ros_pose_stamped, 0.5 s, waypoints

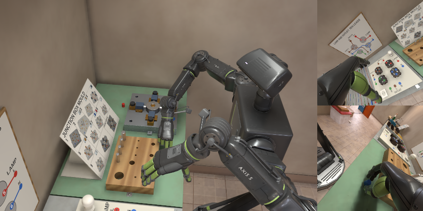R 361 -152 22, 0 0 -100, -2 100 0, 22, tips 15 29 125, 24 67 125, 6 65 126, -10 40 66, -22 40 59. L 353 390 470, 0 0 -100, -100 0 0, 96, tips 15 12 123, 21 -106 124, 4 -106 125, -13 -107 122, -28 -104 102. Base. Camera 349 936 1173, 5 -77 -63, -100 -9 3
right_pose: {position: {x: 0.3615, y: -0.1521, z: 0.0222}, orientation: {x: -0.008, y: 1.000, z: 0.000, w: 0.001}}
right_gripper: {position: 0.0223}
right_thumb: {thumb_x: 0.0154, thumb_y: 0.0287, thumb_z: 0.1246}
right_index: {index_x: 0.0237, index_y: 0.0667, index_z: 0.1251}
right_middle: {middle_x: 0.0062, middle_y: 0.0653, middle_z: 0.1257}
right_ring: {ring_x: -0.0096, ring_y: 0.0401, ring_z: 0.0664}
right_little: {little_x: -0.0215, little_y: 0.0396, little_z: 0.0591}
left_pose: {position: {x: 0.3526, y: 0.3898, z: 0.4704}, orientation: {x: 0.707, y: -0.707, z: 0.000, w: 0.001}}
left_gripper: {position: 0.0960}
left_thumb: {thumb_x: 0.0150, thumb_y: 0.0120, thumb_z: 0.1231}
left_index: {index_x: 0.0211, index_y: -0.1057, index_z: 0.1242}
left_middle: {middle_x: 0.0040, middle_y: -0.1062, middle_z: 0.1253}
left_ring: {ring_x: -0.0126, ring_y: -0.1069, ring_z: 0.1215}
left_little: {little_x: -0.0282, little_y: -0.1044, little_z: 0.1022}
base: {forward: 0.0000, left: 0.0000, turn_left: 0.000}

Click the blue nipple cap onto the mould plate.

right_pose: {position: {x: 0.3616, y: -0.1529, z: 0.0229}, orientation: {x: -0.008, y: 1.000, z: -0.001, w: 0.001}}
right_gripper: {position: 0.0000}
right_thumb: {thumb_x: 0.0154, thumb_y: 0.0345, thumb_z: 0.1246}
right_index: {index_x: 0.0238, index_y: 0.0555, index_z: 0.1251}
right_middle: {middle_x: 0.0062, middle_y: 0.0569, middle_z: 0.1250}
right_ring: {ring_x: -0.0097, ring_y: 0.0408, ring_z: 0.0661}
right_little: {little_x: -0.0215, little_y: 0.0392, little_z: 0.0591}
left_pose: {position: {x: 0.3517, y: 0.3888, z: 0.4709}, orientation: {x: 0.707, y: -0.707, z: 0.000, w: 0.001}}
base: {forward: 0.0001, left: 0.0000, turn_left: 0.000}
